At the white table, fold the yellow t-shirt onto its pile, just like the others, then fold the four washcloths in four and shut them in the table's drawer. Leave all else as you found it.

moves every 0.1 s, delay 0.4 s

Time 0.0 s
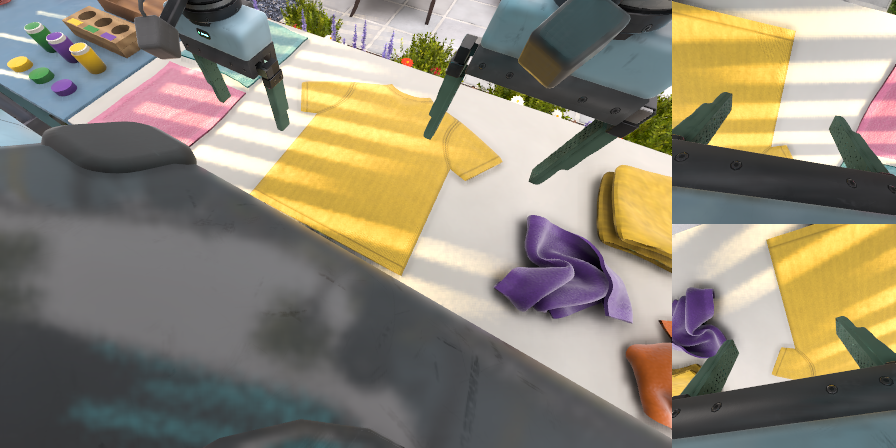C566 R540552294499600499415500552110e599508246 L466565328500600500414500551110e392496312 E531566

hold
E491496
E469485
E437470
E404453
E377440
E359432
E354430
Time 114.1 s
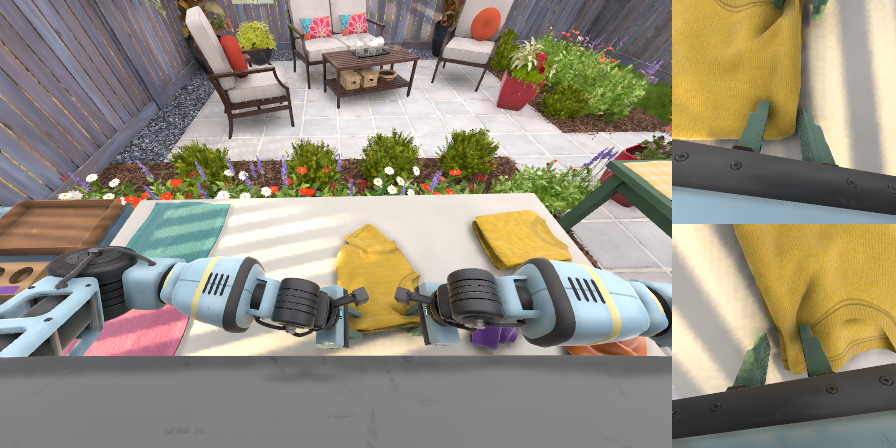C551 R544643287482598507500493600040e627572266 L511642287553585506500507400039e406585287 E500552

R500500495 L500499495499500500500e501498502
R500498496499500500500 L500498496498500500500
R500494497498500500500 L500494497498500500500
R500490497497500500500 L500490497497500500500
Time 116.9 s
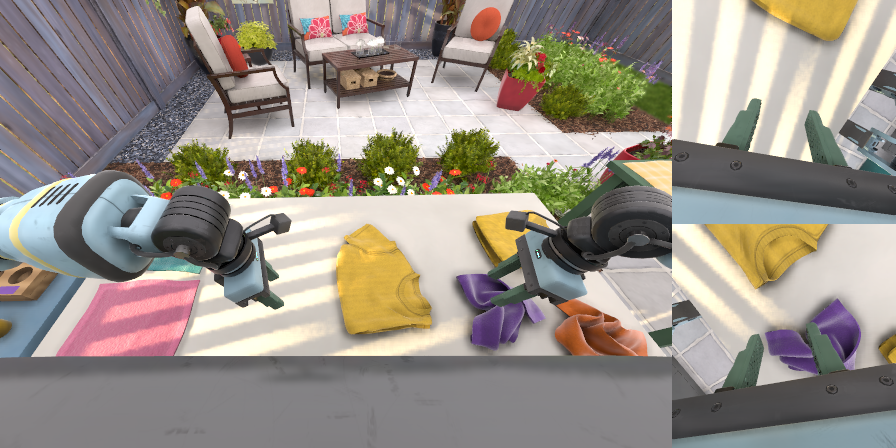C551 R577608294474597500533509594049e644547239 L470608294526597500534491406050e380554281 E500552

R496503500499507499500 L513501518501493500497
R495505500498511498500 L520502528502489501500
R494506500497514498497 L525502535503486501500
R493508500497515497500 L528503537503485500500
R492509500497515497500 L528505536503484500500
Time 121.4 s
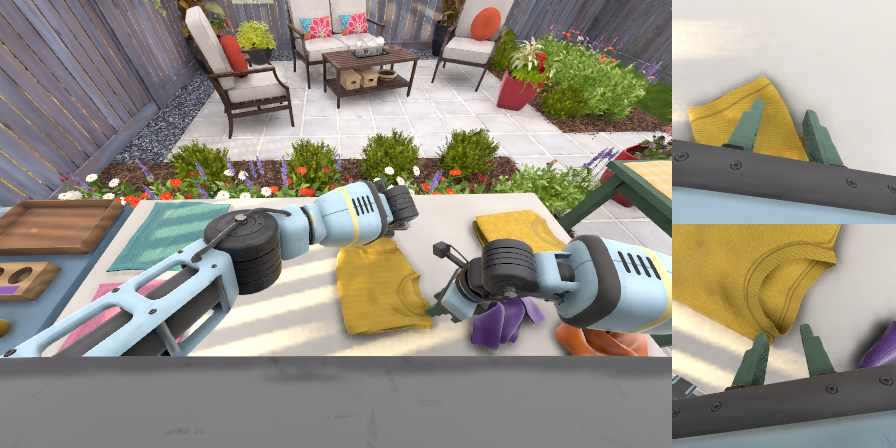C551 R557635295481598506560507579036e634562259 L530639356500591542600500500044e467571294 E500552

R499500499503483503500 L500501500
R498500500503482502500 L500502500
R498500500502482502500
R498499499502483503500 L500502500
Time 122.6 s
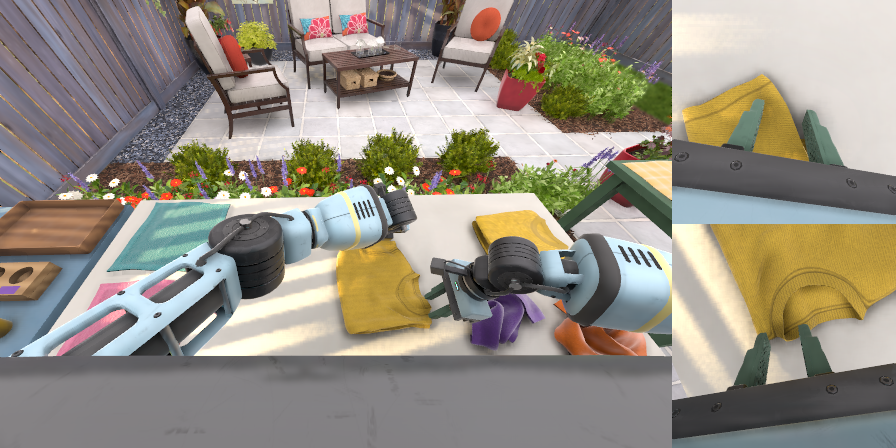C551 R555637295469595500503501600033e635560258 L530642356500591542600500501044e468572292 E500552

R498507499 L500501500
R499503500500500501497
R500501500500500501496
R501500500500500500509
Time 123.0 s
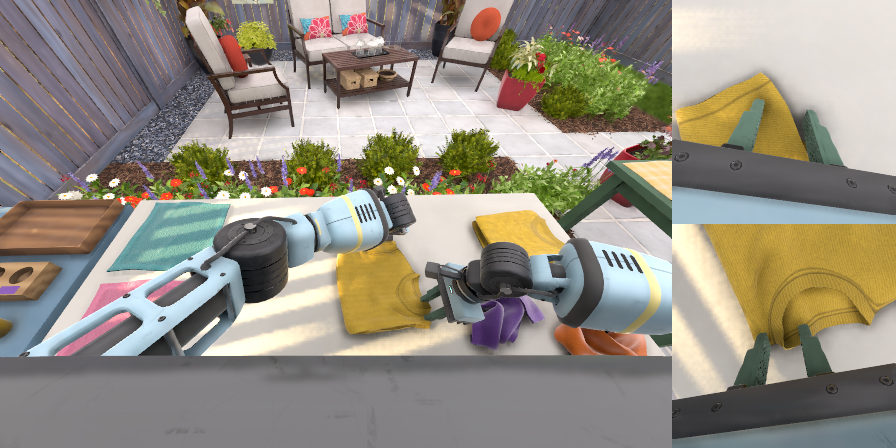C551 R553641295469595500503501600033e634563260 L530644356500591542600500500045e469573291 E500552

R500500500
hold
hold
hold
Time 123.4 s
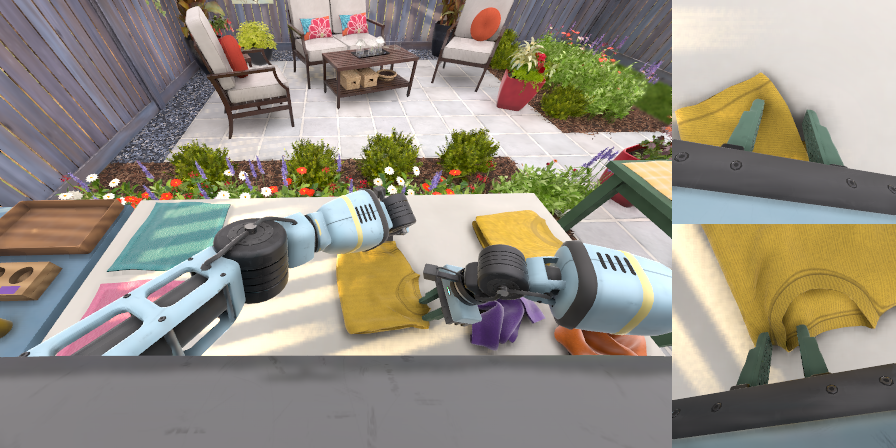C551 R553642294469595500503501600029e634563260 L530644356500591542600500500045e469573291 E500552

R500502500 L499501500500500500495
R499504499 L498501500
L497501500500500500495
R500501500500500500496 L496501500
L496501500500500500496
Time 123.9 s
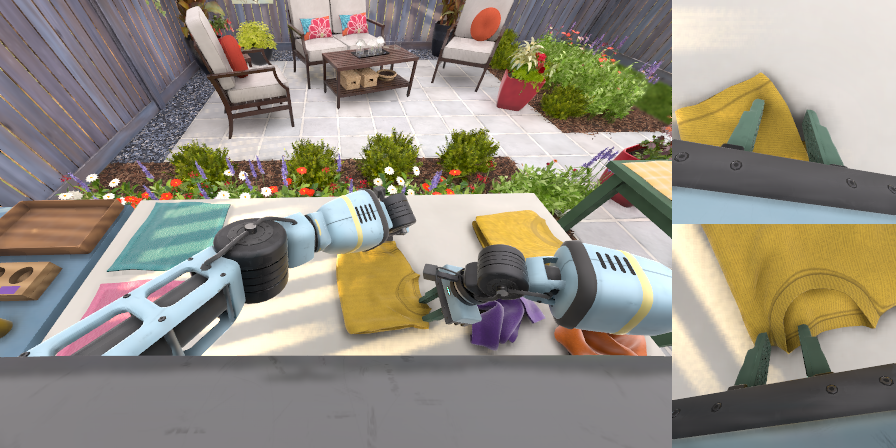C551 R553642295469595500503501600032e634563260 L530644356500591542600500500040e469573292 E500552

R500500500500500500496 L496501501
R500500500500500500496 L497501501500500500496
R500500500500500500496 L497501500
R500500500500500500496 L498501500499500500496
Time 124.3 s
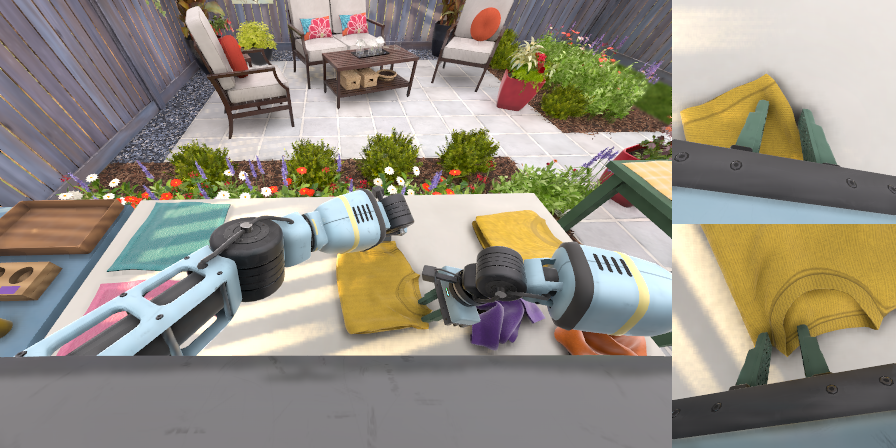C551 R553643294469595500503501600028e633564260 L529644356499590543600500500031e467574292 E500552

R500500500500500500496 L497501501
R500501500500500500496 L497501500500500500496
R500501500500500500496 L497501500
R500500500500500500496 L496501500500500500496
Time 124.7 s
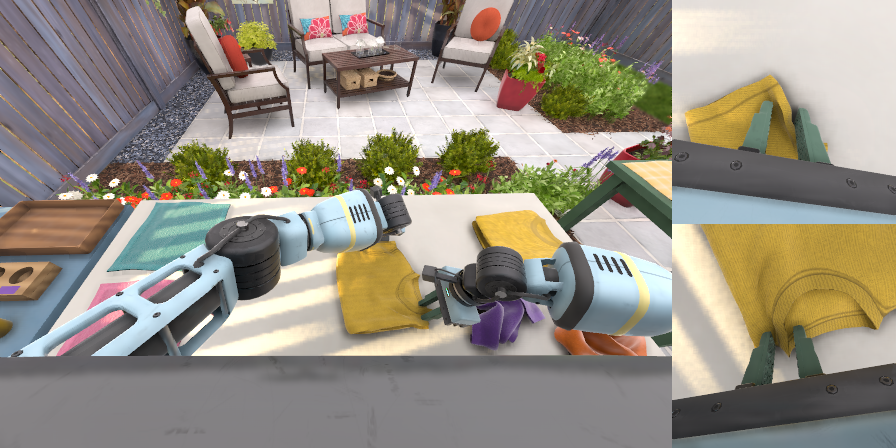C551 R553643294469595500503501600020e633564260 L528644356499591542600500500023e466574293 E500552

R500500500500500500496 L494501501
R500500501500500500497
R500500501500500500497
hold
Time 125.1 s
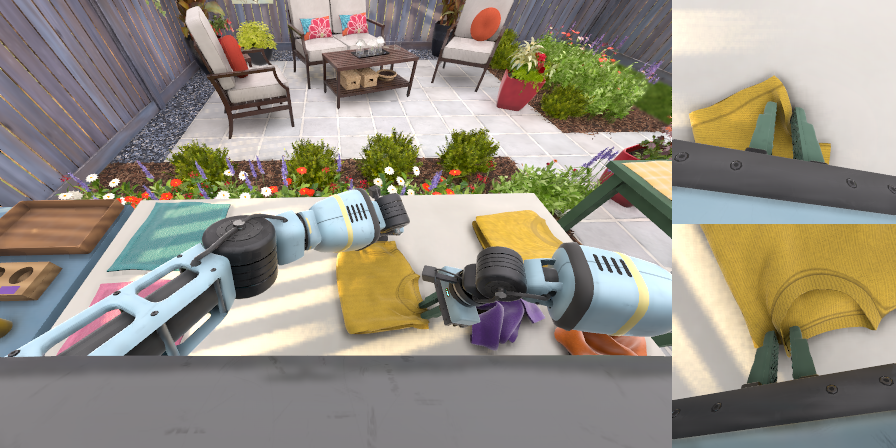C551 R553643294469595500503501600013e633564260 L527644356500591542600500500014e464574294 E500552

R500500500500500500497 L499501500500500500496
hold
L500501500500500500497
hold
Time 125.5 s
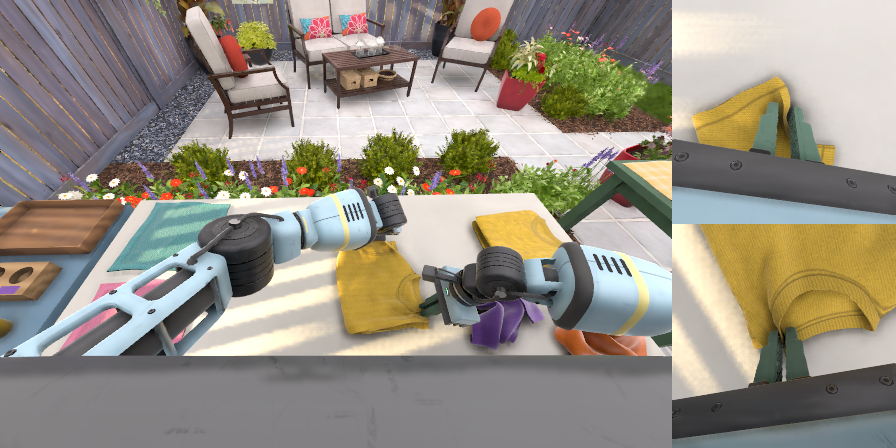C551 R553643294469595500503501600006e633564260 L526644356500591542600500500014e463574294 E500552

L500501500500500500497
R500500500500500500505
hold
hold
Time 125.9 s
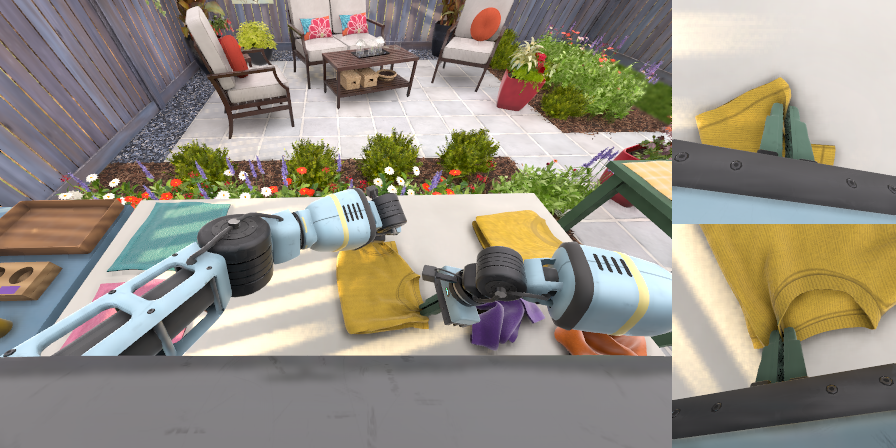C551 R553643294469595500503501600003e633564260 L526644356500591542600500500005e463574294 E500552

hold
L500501500500500500505
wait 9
R498497500 L499499500
R495493500 L498497500
R492489500e497495507 L497494500
R490486500 L496491500
R488484500 L496490500
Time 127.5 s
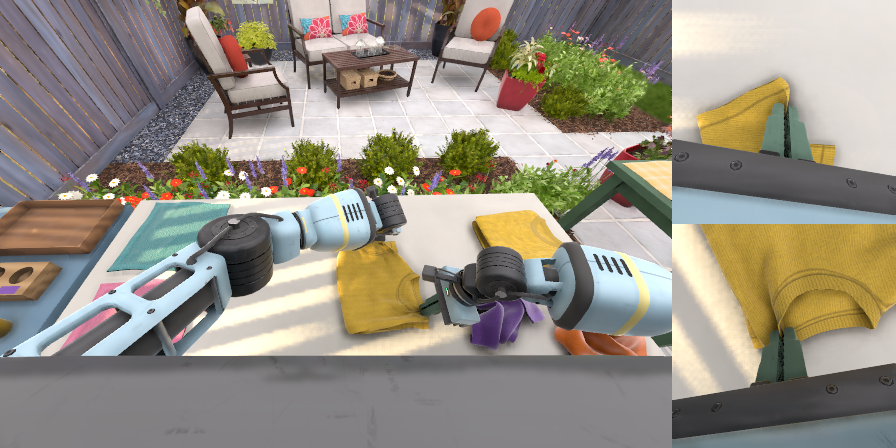C551 R553643294469595500503501600003e633564260 L525644356500591542600500500003e462574294 E500552

R488485500 L496491500
R489485500 L495491500
R489485500 L496491500
R491487500 L497493500
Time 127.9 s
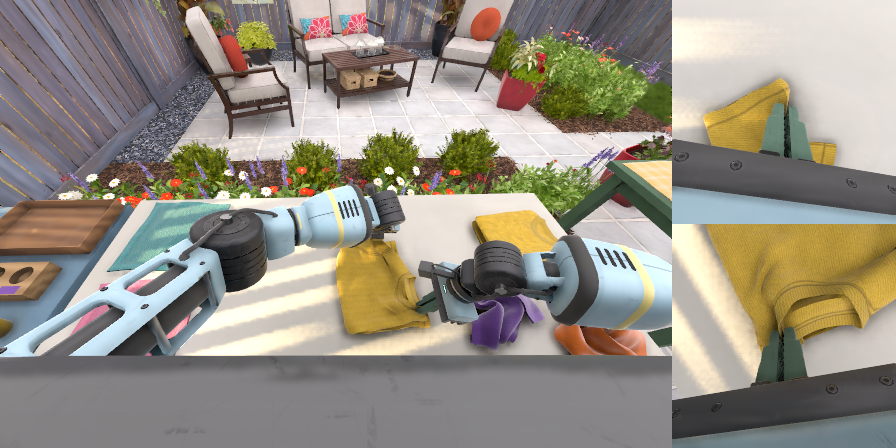C551 R549637295469595500503501600003e632562263 L524641356500591542600500500003e459572296 E500552

R494491500 L497495499
R497496500
L500499500
R500500500
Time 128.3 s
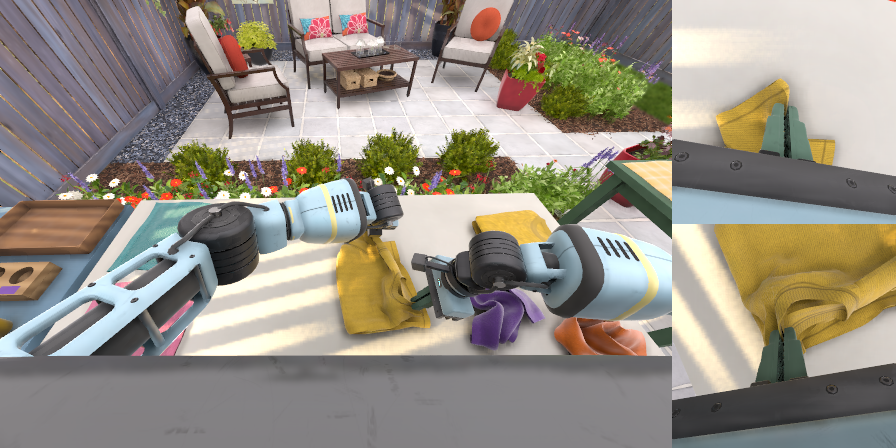C551 R544631295469595500503501600003e631561266 L522637356500591542600500500003e456571297 E500552

hold
hold
R496495500 L498498500
R491490500 L495495500
R485484500 L492492501
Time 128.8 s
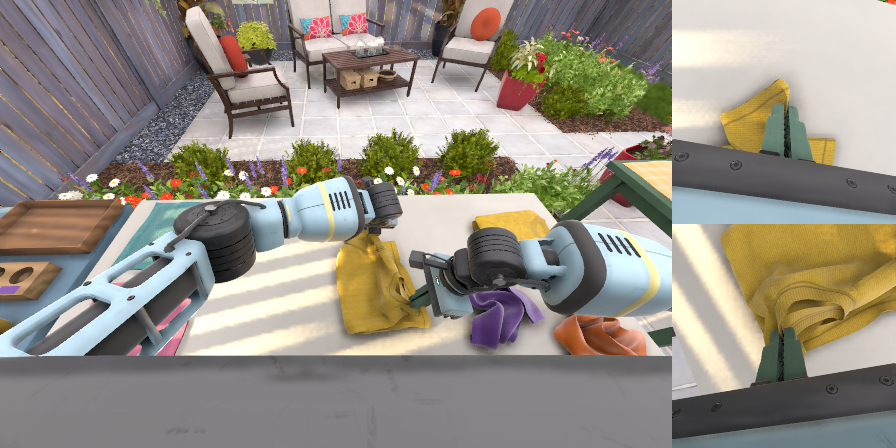C551 R543629295469595500503501600003e630561267 L522636356500591542600500500003e456570297 E500552

R481480499 L489490501
R479479499 L489490500
R479480499 L488490500
R478481498e484493520 L488490500
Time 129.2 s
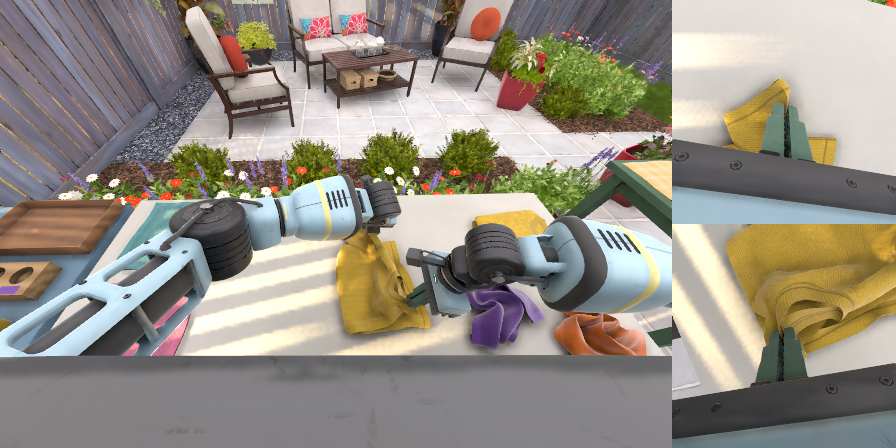C551 R539625295469595500503501600003e628561270 L520634356500591542600500500003e453569298 E500552

R478482498 L488491500
R477483499 L488492500
R477483499 L488492500
R476482498 L487491500
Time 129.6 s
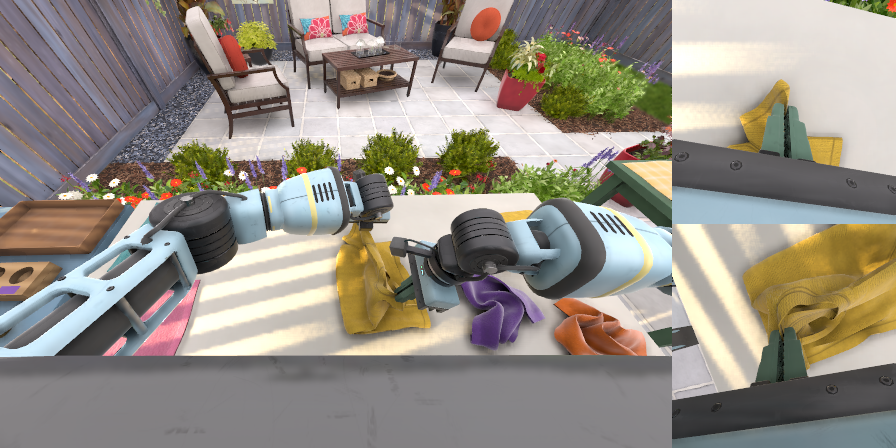C551 R530616294469595500503501600003e622559277 L515630356500591542600500500003e446567300 E500552

R475482498 L487491500
R474483498 L487491501
R474484497 L486492501
R474486497 L486493501
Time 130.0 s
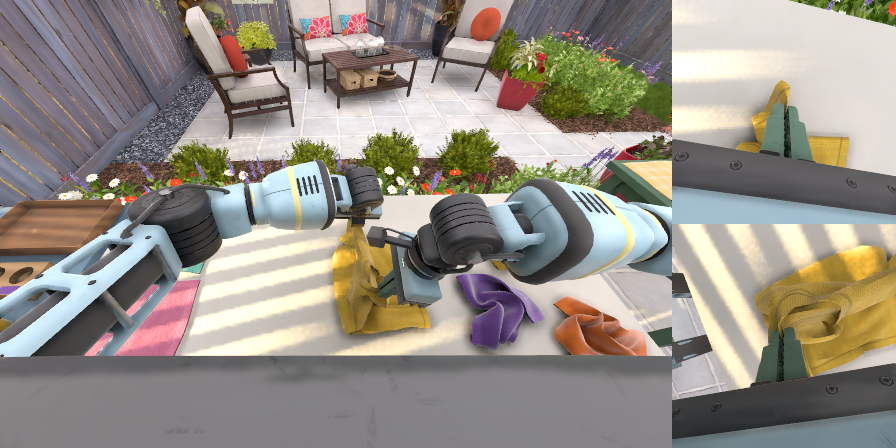C551 R520609293469595500503501600003e614557286 L509626356500591542600500500003e440566301 E500552

R474488498e473492516 L486495501e486494501
R474492497 L486497501
R474496497 L486498501499500499500
R474502497 L486501501
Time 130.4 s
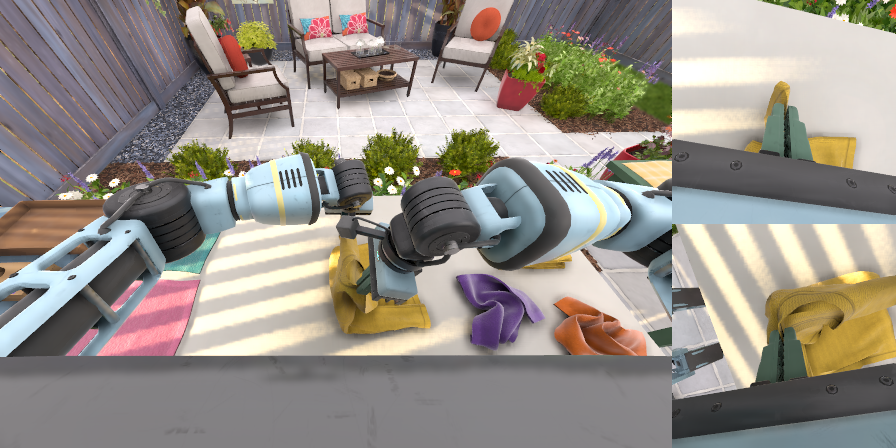C551 R509602293469595500503501600003e602554294 L503622356500591542600500500003e434564302 E500552

R475507498 L487503501499501498500
R475511498 L487506500499501497500
R475514498 L486507501499501497500
R475517497 L486508500499501498500
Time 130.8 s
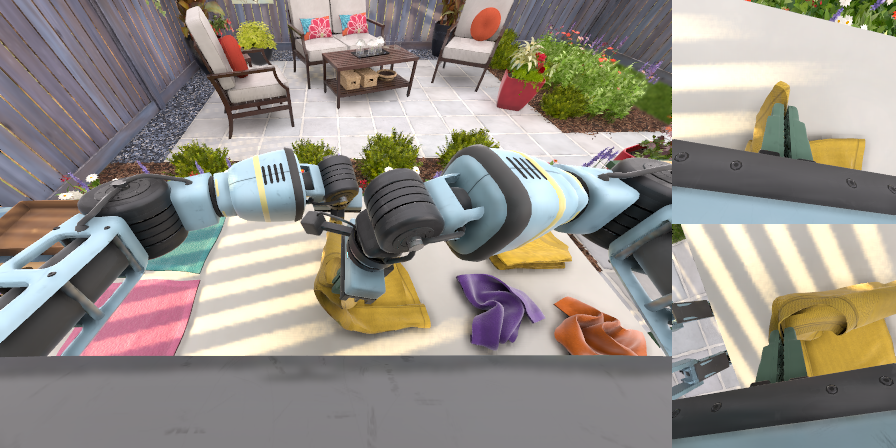C551 R497600291469595500503501600004e590553299 L497621356501591541600499500003e428563302 E500552

R476518497 L486509500499501498500
R476520497 L486510500499501498500
R476520498 L487510501499501497500
R476520498e476509501 L486510501498501497500
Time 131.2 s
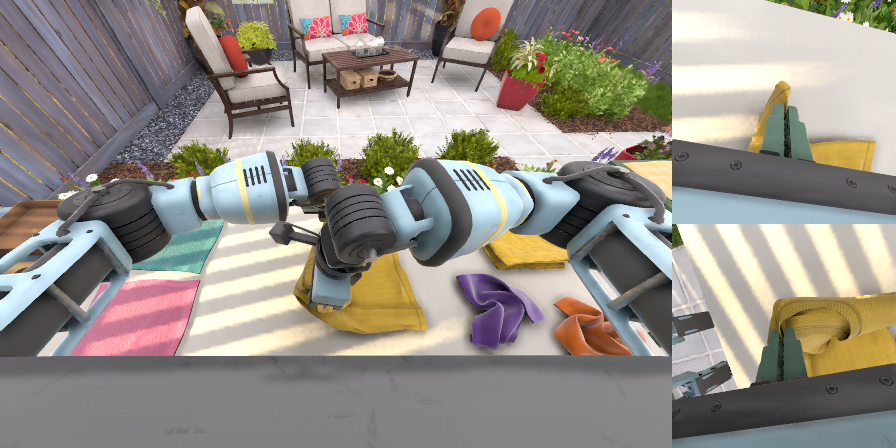C551 R486606291469595500503501600004e579557302 L491624356505592540600495499003e421564300 E500552

R476519497 L486509501498501498500
R476518497 L486509501499501497500
R477517497500499501505 L487508501499502496500
R477517498 L487509500499502496500
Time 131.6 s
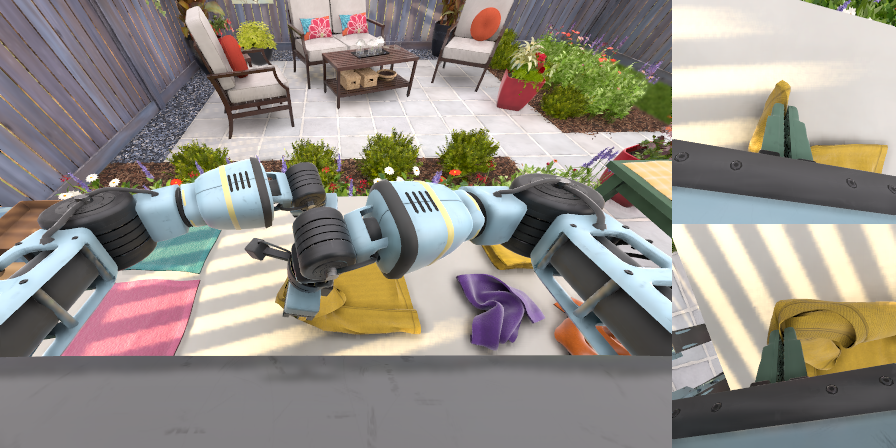C551 R476615290469595500503501600004e568562302 L485628356509592538600492497003e414567298 E500552

R476517497500499500500 L488508501499501497500
R476517497500499500500 L487509501498501497500
R477517497 L487509501498501496500
R477518497500498501500 L487509501499501496500
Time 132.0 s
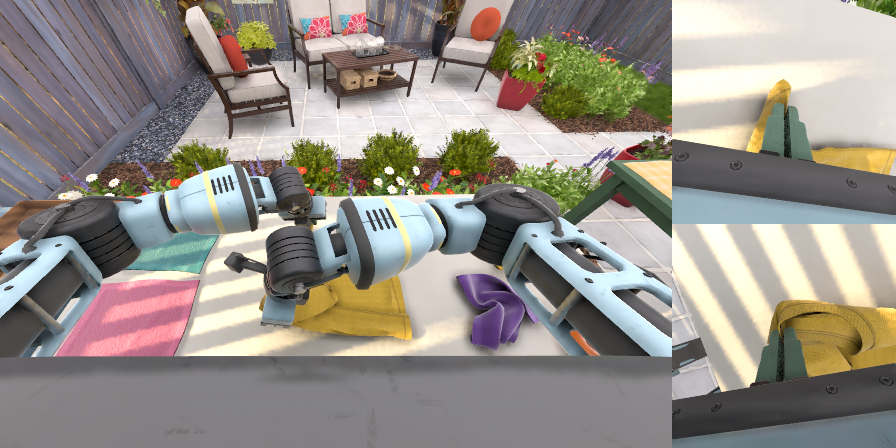C551 R466623289469595500503501600004e558567301 L479632356514592535599487495003e408569295 E500552

R477518497500498501505 L487509501499501496500
R477518497 L487509501499501496500
R478518497 L488509501499501496500
R482515497500498500505 L490508501499501497500
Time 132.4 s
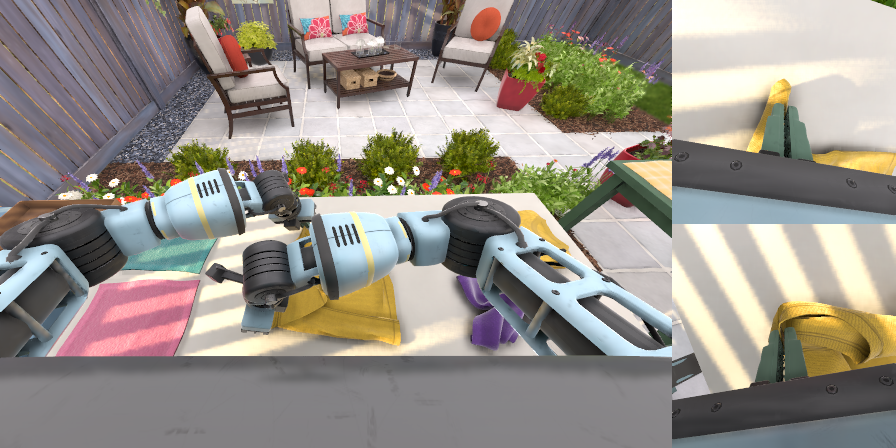C551 R455631288469595500502500600004e548571299 L474636356519593533598482494003e403570292 E500552

R487510497 L493505502499501498500
R493505497500499501500 L497502502
R497501498500500501505
hold
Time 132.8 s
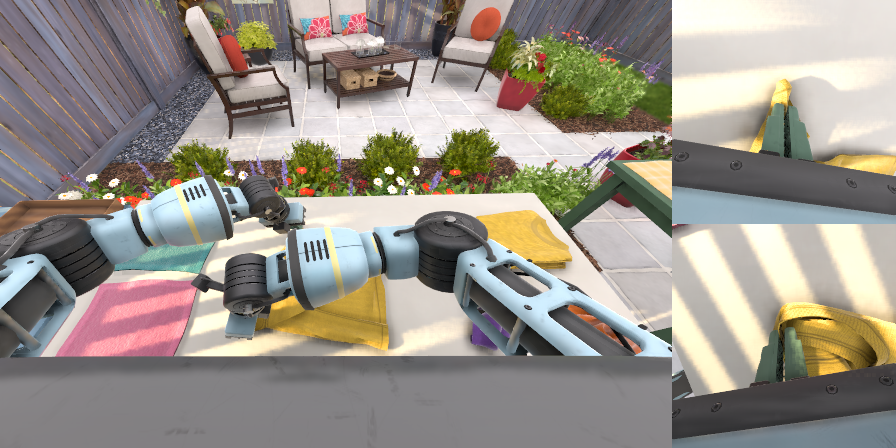C551 R447638287469595500501500600005e539575295 L468640356525592530597476493003e399572290 E500552

R500500498
hold
hold
hold
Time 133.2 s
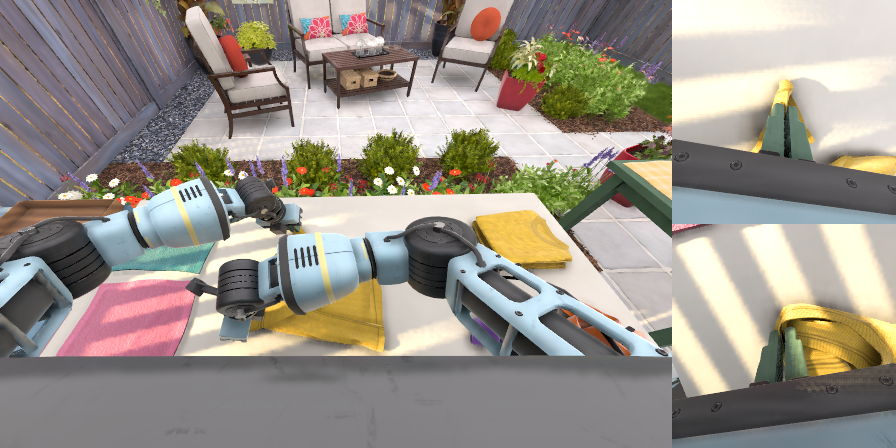C551 R445640287469595501501499600005e537576294 L467641356525592529597476492003e398572289 E500552

R500499499499499501510 L501500501501500500510
R500499499499499501512 L501500500501500500511e500497501
R500499499499499501500 L501500498
R501500502500500502511 L500500497500500500521
R501500502500500502500 L499500497
R500499501500500502504 L498500498500500500524
R498495501500500503500 L494499499500498503500
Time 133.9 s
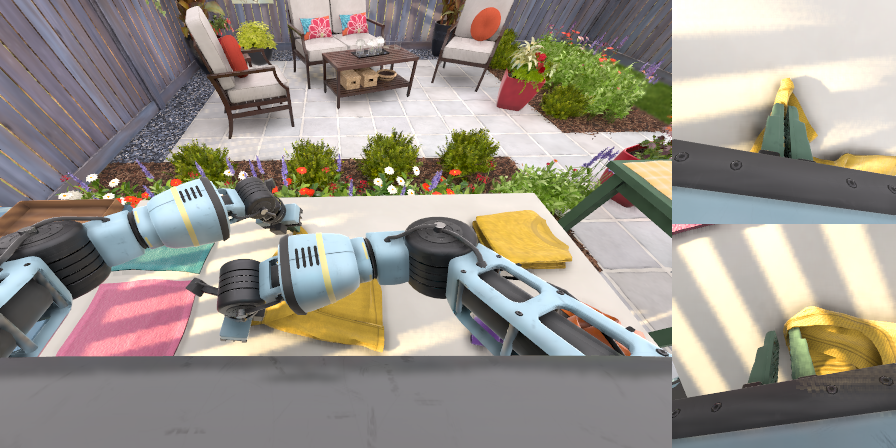C551 R445640287468595500500500600017e538576294 L467641356525592530597476492003e398572289 E500552

R496491500500500504504 L489499500500497508504
R495486500500500504500 L484497501500497511500
R495483500500500504500 L482495500500497511504
R497483500500500503500 L484493499500497508500
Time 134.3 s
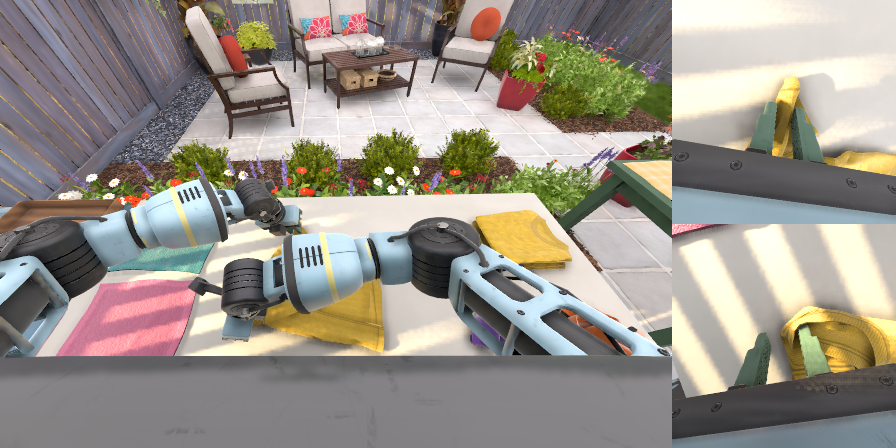C551 R445639287465594500500500600032e540576295 L466641355525592530597476492027e397572289 E500552

R500485500500500501504 L488491499500498505505
R502487499 L491489498500499504500
R504488499500500500503 L492486497500499504504
R507489499 L493484496500499503500
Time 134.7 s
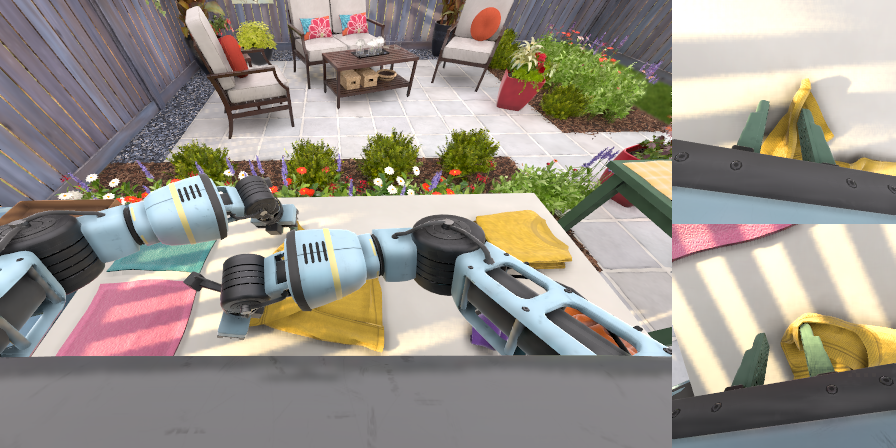C551 R443633287460592500500500600036e541574296 L460639355509595531600491497033e397568290 E500552

R508490498 L495483496500499503500
R507492498 L497485497
R507494499 L498488497499500502500
R512496500499500500500 L495492497499501501500
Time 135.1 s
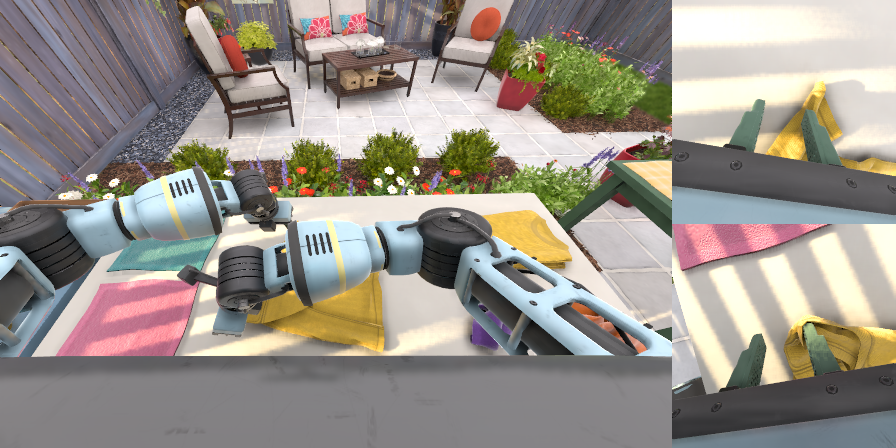C551 R444627287459591500500500600043e543572297 L456633354503595531600497499042e395565290 E500552

R520497501499501499500 L493494496499503500500
R530496502499503499500 L488494494498506500500
R538494502499504498500e535493506 L485492493497508499500
R543494502499504498500e538492505 L484492492497509499500
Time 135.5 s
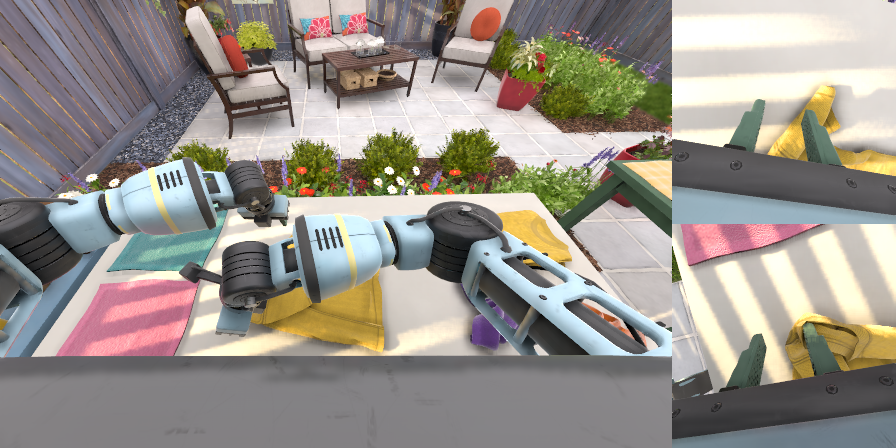C551 R447624287459591500500500600043e547571299 L454627353500595530600500500042e393562290 E500552

R543494502498504498500 L484492491497509499500
R542494502498504498500 L484493491497508500500
R542493503498504498500 L483491492497508500500e486490490
R543494502498503498500 L483492491497509499500e486490490
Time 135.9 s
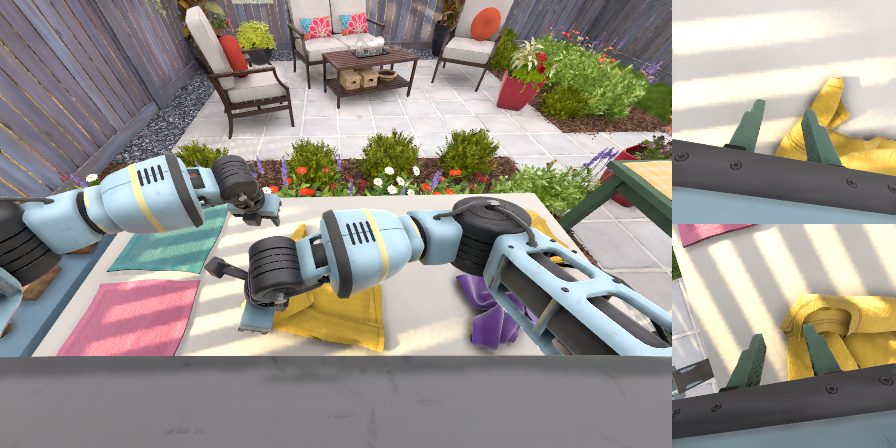C551 R461622287461592501505501600043e561569301 L449624350504596527600499490042e387560286 E500552

R543494502499503498500 L483492491497509499500
R543494502499504497500 L483493491497508500500
R542493503498504497500 L484491492497508500500
R542494503498504498500e539488487 L484492491497509499500
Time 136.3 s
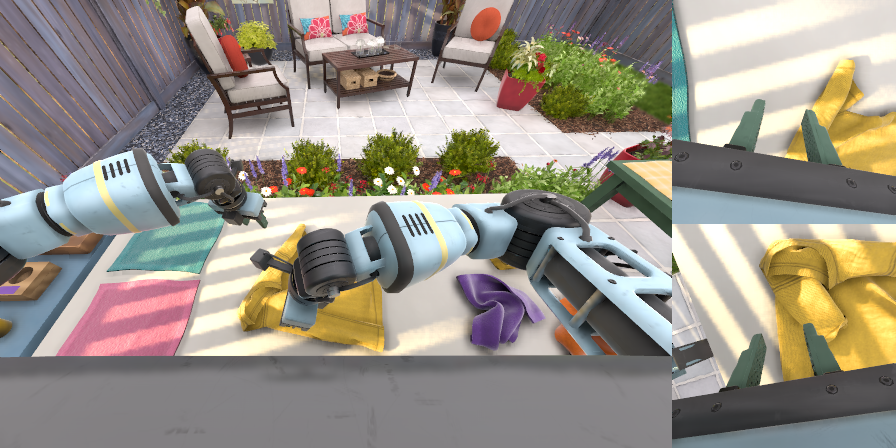C551 R480619289463593501511504599043e578566300 L441621346508597523597498477042e380556282 E500552

R542494502498504498500 L483492491497509499500
R542494502499504498500 L483492492497508500500
R542494502499504498500 L483492491497508500500
R542494502498504497500 L483492491497508499500
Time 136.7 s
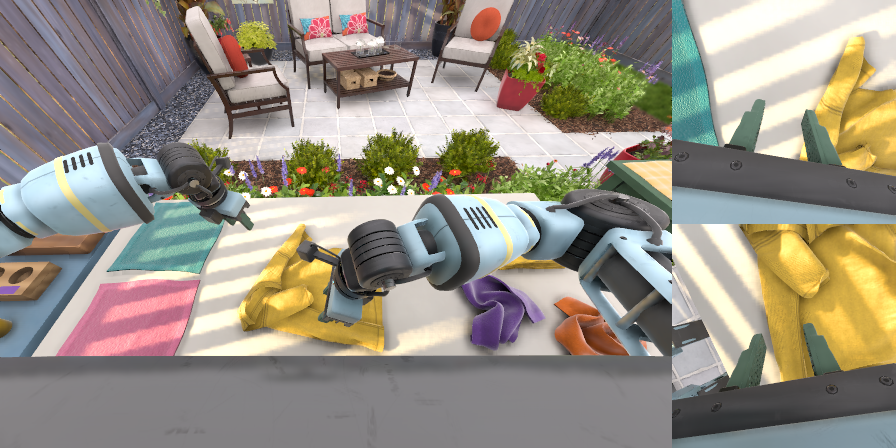C551 R499616289466594501517505598043e596562295 L434617342511598517594495465042e375554277 E500552

R543493502498504497500 L483491491496508499500
R542493502498503498500e535486471 L483492492496509500500
R542494503499503498500e533486469 L483492492497509500500
R542494502499504498500e530488467 L483492491497508499500
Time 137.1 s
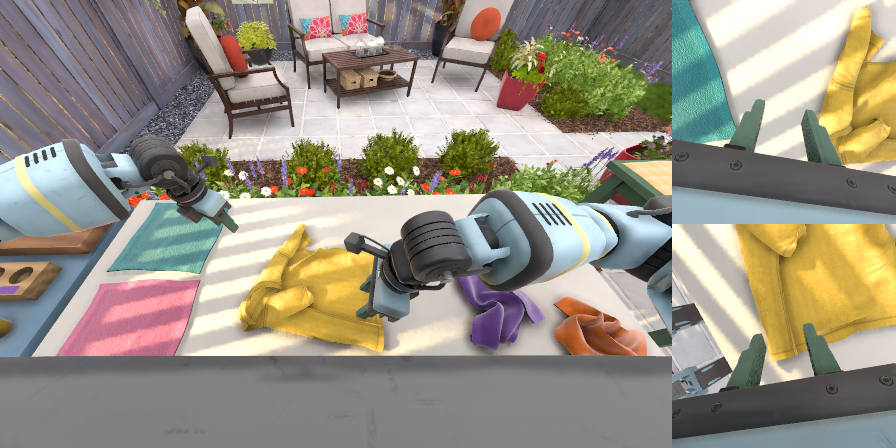C551 R517613290469595501523507597043e613558286 L427614338514598511588493453042e370552272 E500552

R541494502498504498500e527489466 L483492491497508499500
R534495502499503498500 L487493493498507500500
R524496502499502498500 L491495496498505500500
R512499501 L495499498
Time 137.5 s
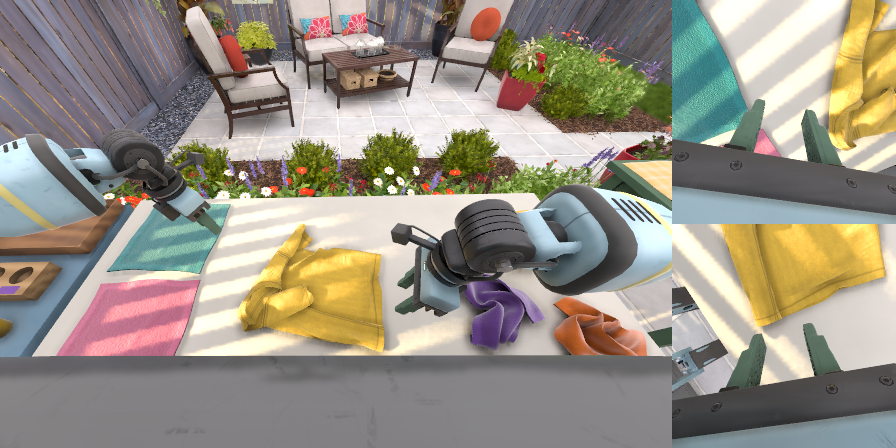C551 R536610291472596501528508596043e628553272 L420610334516599505581489443042e367550268 E500552

R504500501
hold
hold
R498500503501497500500 L508500495501499500500
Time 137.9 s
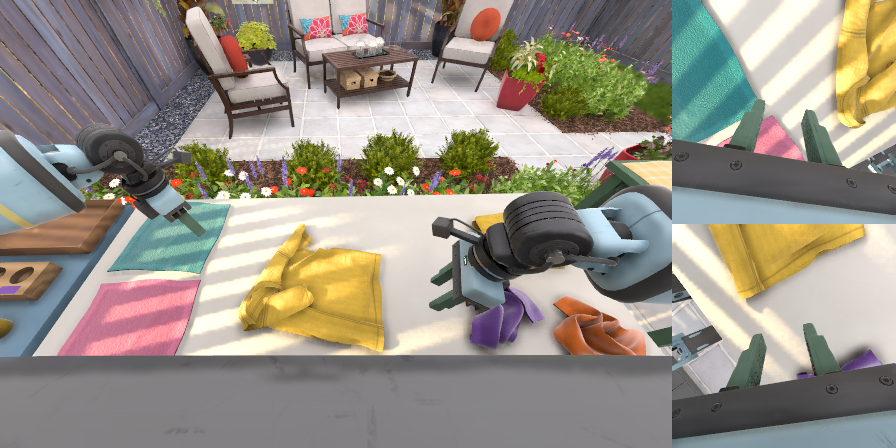C551 R549608292474597500532509594043e634550263 L415608332517598500576487436042e366549266 E500552

R497500507501493499500 L517500490501497500500
R496501511501488498500 L525501486501496500500
R495502514502484498500 L533501482502495500503
R494503516502483498500 L536502480502494500500
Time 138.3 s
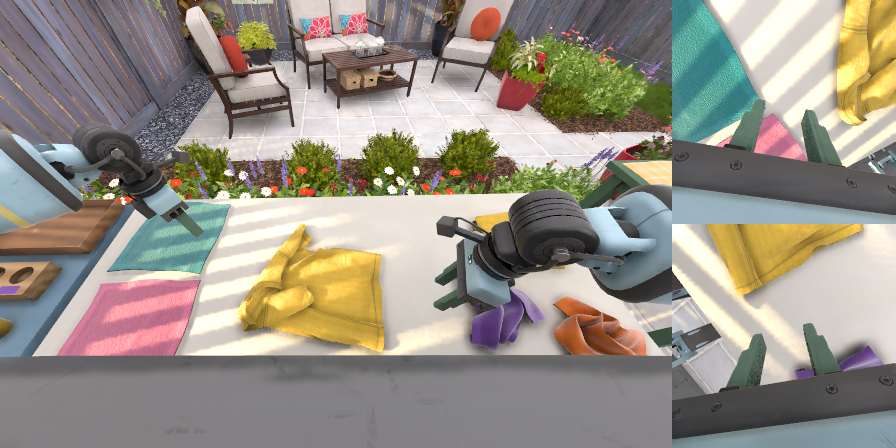C551 R549608292474597500531509595043e634550263 L416608331517598500576487436042e366549266 E500552

R494504515502483498500 L536502480502494500500
R494505515502483498500 L537503480502494500500e506501510
R494505515502483498500e488500516 L536504481502494499500e508501512
R494506515502483498500e487499516 L536504481502494499500
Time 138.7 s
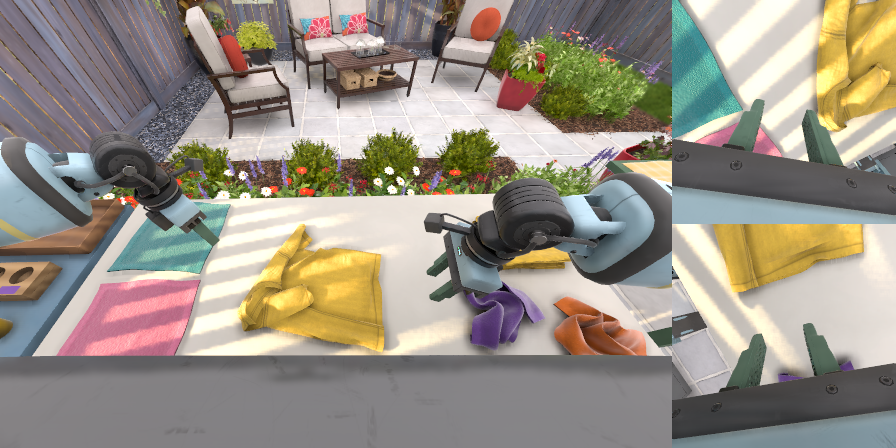C551 R547609298477597497510506599043e630551270 L429608324517599504581489442045e366550266 E500552

R494506515502483498503 L536504481502495500500
R495507514501483498500 L536505481502495500500
R495507514502483498500 L536506481502494500500
R494507514502483498500 L536506481501494500500
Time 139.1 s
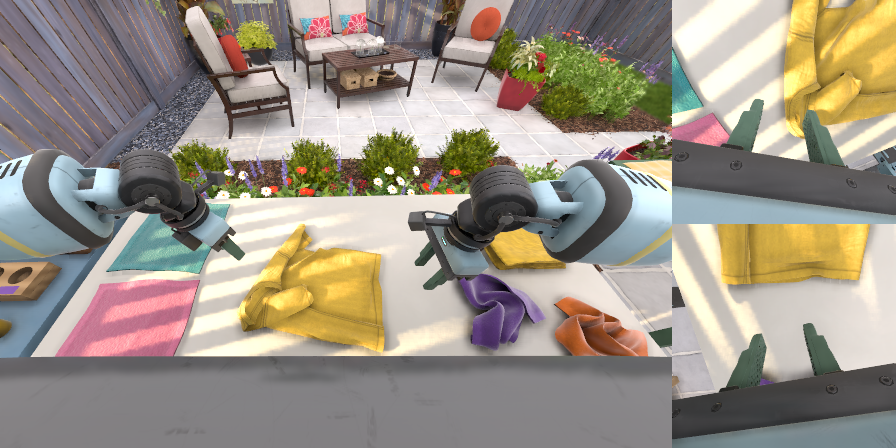C551 R544611304481598494484503599043e625551276 L445609315516598509586490449045e370551271 E500552

R494508514502483498500 L536506481501494499500
R494508514502483498500 L536506482502494499500e528509522
R494508513502483498500 L536506482502494500500e532509523
R494508513501483499500 L536506482502494500500e537510523
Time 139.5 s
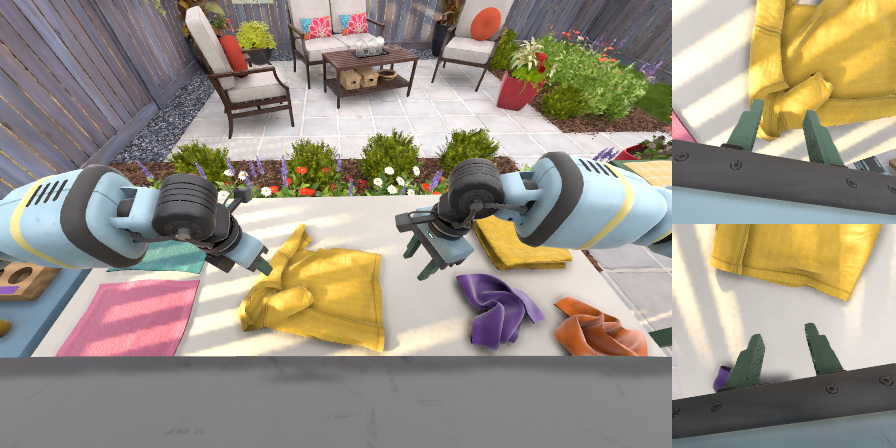C551 R542614311486599492459502591046e619552282 L461612307515598513590492456045e378555280 E500552

R494509513500483500500 L536508482502494501500
R493510513499483501500 L535510483502494501500
R493511512499483502500 L535511483502494501500
R493512512499483502500 L536512483502494502500
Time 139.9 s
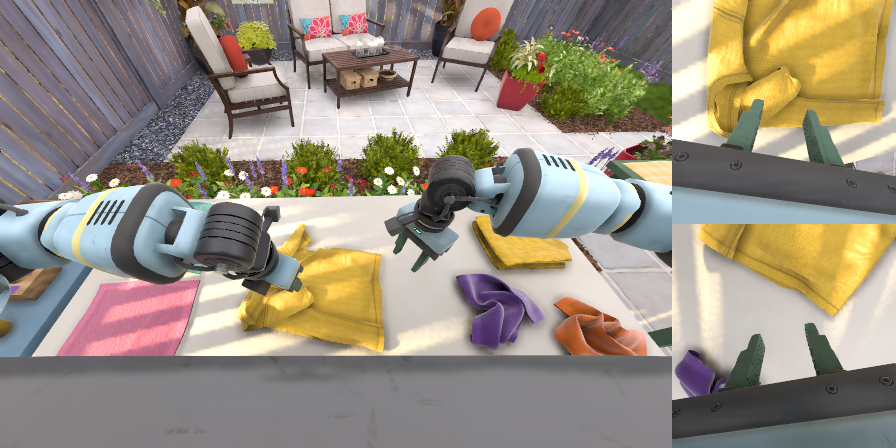C551 R539618316490599490437501577046e613554287 L477615299513598517593493464045e392559290 E500551

R493513512498484502500 L536513482502495502500
R493514512498484502500 L536515483501495501500e549515505
R493515511499483502500 L536517483501494501500e548514502
R493515511499483502500 L535518483502494502500
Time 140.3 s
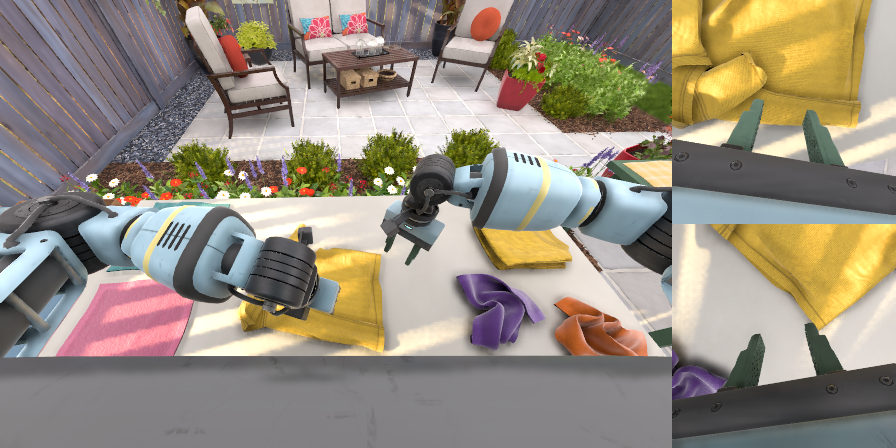C551 R536623322491599486419501558046e607556291 L492619292509597521596497473045e412566297 E500552

R493517511498484502500 L535518483502494502500
R493517511498484502500 L535518484502494501500
R493517510498484502500 L534519484502495501500
R495514508499486502500 L528516487502496501500
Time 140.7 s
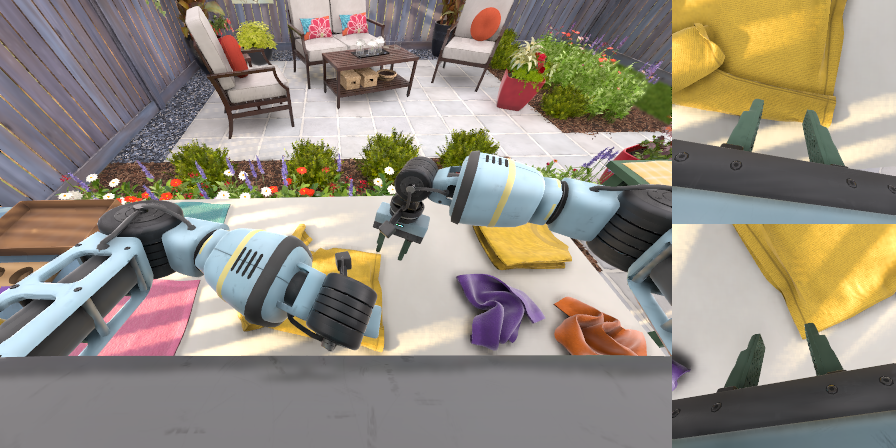C551 R533629327492598481407499536046e599560294 L508627284504597524598501481045e434573299 E500552

R496510506500490501500 L521511491501497501500
R498505503 L510505496
R499501501500499500500 L503502498
R500500501
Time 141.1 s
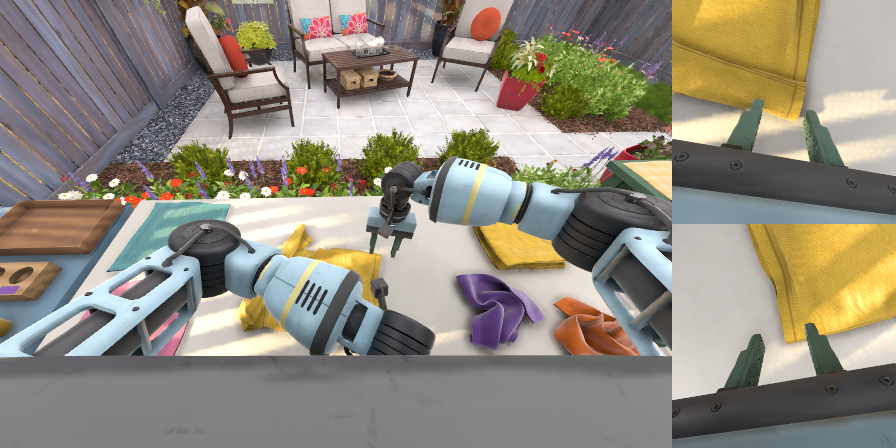C551 R531636331494597476401497514046e591564297 L522635278500596527599503489045e452580294 E500552

hold
hold
R499503500 L499504502
R498507500 L498508503
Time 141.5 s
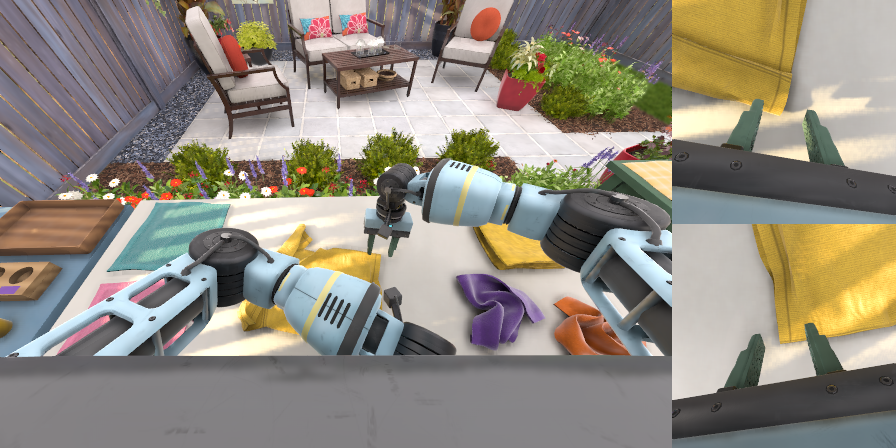C551 R530638332494597476401497510046e590564297 L525636277499596527599504490045e456581293 E500552

R498510500 L497512503
R498511500 L497513503
R499511500 L498512502
R499510500 L499510501
R499508500 L500508500
